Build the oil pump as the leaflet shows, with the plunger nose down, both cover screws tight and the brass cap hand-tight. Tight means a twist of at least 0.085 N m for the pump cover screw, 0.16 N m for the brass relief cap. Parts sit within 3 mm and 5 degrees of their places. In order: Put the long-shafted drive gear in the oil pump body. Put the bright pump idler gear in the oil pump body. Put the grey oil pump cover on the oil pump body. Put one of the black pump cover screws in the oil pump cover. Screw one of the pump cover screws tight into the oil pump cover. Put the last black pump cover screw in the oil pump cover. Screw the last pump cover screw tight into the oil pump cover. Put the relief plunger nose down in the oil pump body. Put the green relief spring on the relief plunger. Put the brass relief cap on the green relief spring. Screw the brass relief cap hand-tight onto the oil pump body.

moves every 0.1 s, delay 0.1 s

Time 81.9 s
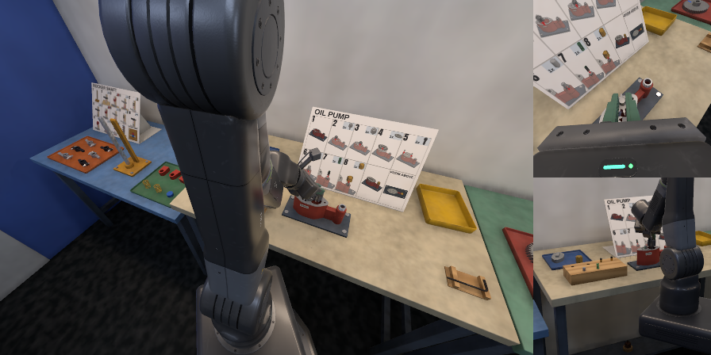C544 R540621361568567530541500409011e486507294

hold
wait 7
R499500500
hold
hold
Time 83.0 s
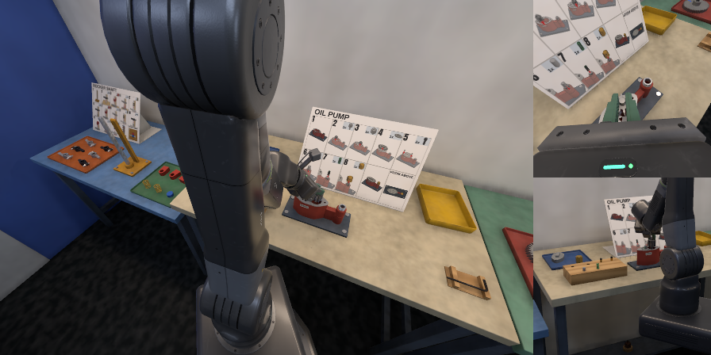C544 R540621361568567530541500409011e486507294

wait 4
R499500500
R499502499500499500500
R499503499500498500500
R500503500
R500502500
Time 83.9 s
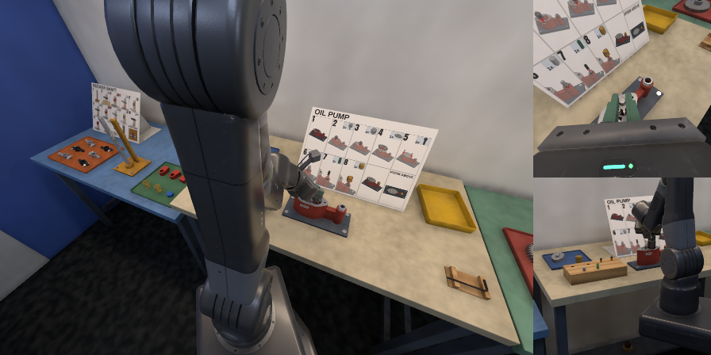C544 R539622361567567531542500409011e486507295

R499502500
R499503500
R500504500
R500505499
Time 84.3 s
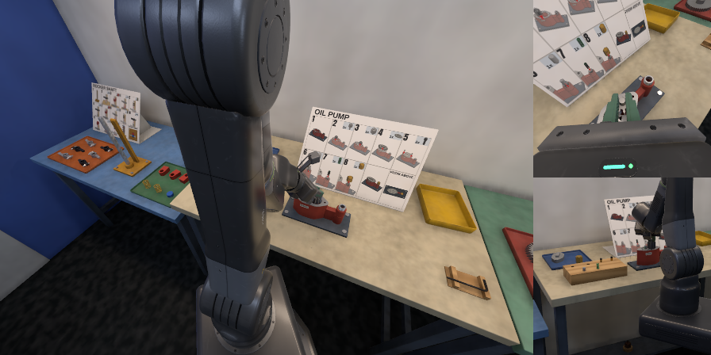C544 R539623361567567531542500409011e487507297

R499505499
R499505500
R499505500
R499505499
